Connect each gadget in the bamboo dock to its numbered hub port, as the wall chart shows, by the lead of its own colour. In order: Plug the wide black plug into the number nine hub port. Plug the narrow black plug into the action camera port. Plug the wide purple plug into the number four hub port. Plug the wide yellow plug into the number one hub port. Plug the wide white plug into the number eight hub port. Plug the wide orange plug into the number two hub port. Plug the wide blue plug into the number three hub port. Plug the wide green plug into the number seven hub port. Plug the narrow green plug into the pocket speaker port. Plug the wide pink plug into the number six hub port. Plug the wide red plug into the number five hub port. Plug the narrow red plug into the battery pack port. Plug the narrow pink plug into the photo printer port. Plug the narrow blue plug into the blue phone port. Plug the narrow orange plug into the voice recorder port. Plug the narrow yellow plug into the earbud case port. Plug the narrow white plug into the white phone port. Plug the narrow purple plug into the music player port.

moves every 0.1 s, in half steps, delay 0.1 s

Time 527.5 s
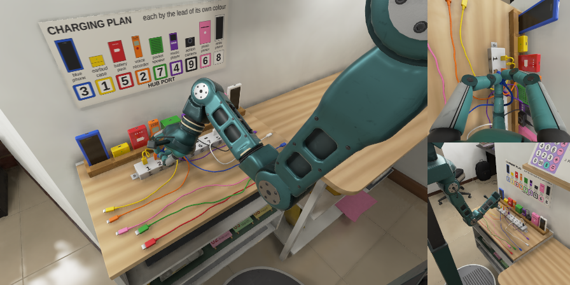C542 R467621370442576528495462592004t500498647i512507651m486508651e540591322

R507532519539480467500i466487473m535486472
R503532520535480466500t500505498i466487473m535486472
R499528521529482468500t500514490i470483476m531482476
R495524522521486470500
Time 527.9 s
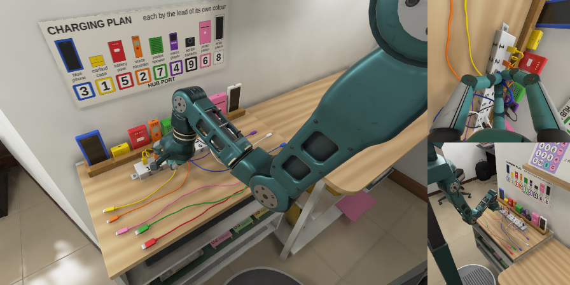C542 R468628375455579542470442576005t500498647i512507651m486508651e536590321

R493518522512490476500t500514490
R493514522506494484500
R492510525502498491500
R490504527
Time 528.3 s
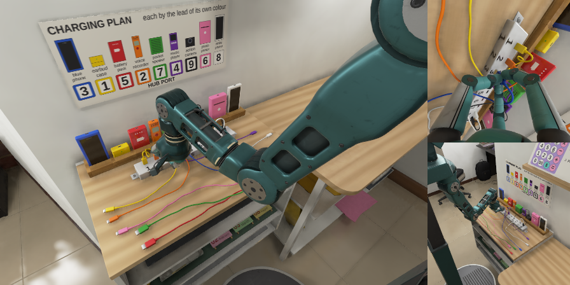C542 R467632380465581546456442568004t500499646i512507651m486508651e530588324

R493502529
R494502526
R496500524
R499500519
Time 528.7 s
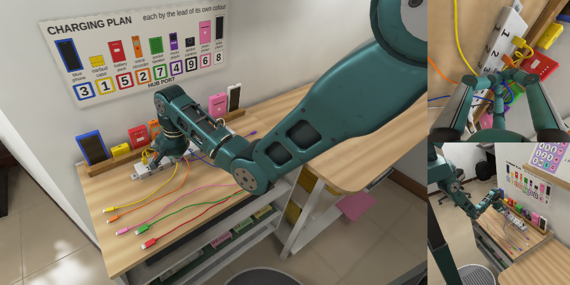C542 R465633386465581546456442568004t500499646i512507651m486508651e527586329

R500500515
R499498511
hold
R500500502
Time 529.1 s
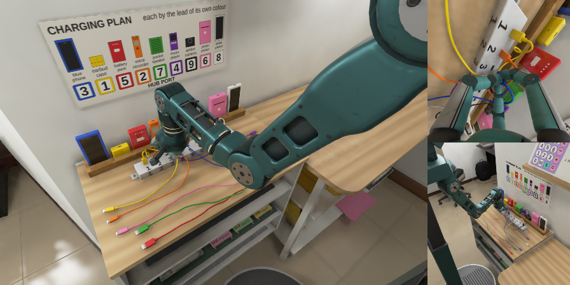C542 R465632389465581546456442568004t500499646i512507651m486508651e526585330

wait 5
R500506500
R500510500500500498500
R500512500
R500510500
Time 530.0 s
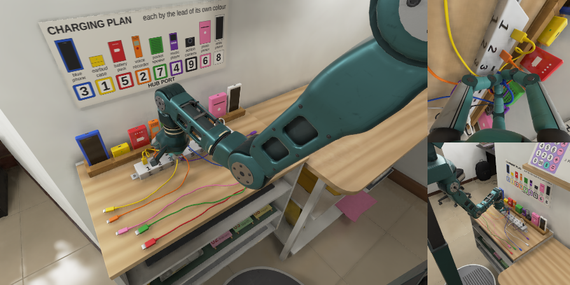C542 R465634389466582546455442568004t500499646i512507651m486508651e526585330

R500508500
R500508500
R500508500
R500508500
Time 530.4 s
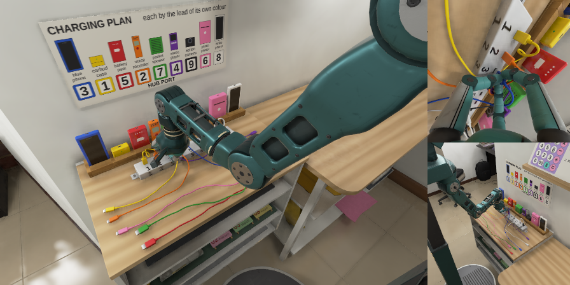C542 R465635389466582546455442568004t500499646i512507651m486508651e526585330

R500506500
R500506500
hold
R500506500
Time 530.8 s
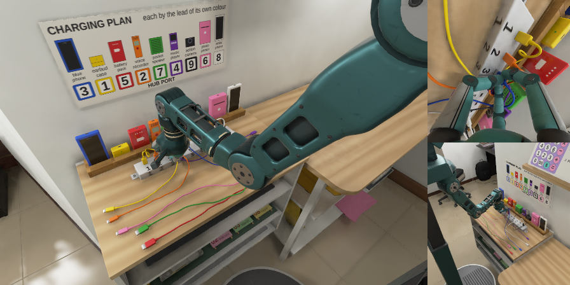C542 R465636389466582547455442568004t500501645i512507651m486508651e526585330

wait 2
R500512500
R502516500
R501518498
R501520498
